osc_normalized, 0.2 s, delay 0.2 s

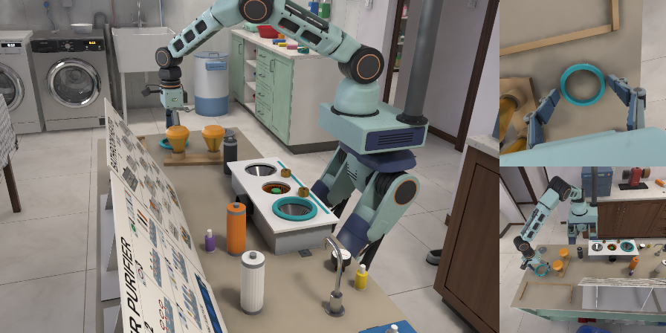R 562 -268 842, 0 -1 -100, 4 -100 1, 110. Base. Camera 753 1117 1361, -29 -86 -41, -95 31 2

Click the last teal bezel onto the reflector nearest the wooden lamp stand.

[0.000, 0.000, 0.000, 0.000, 0.000, 0.000, -0.35, 0.000, 0.000, 0.000]
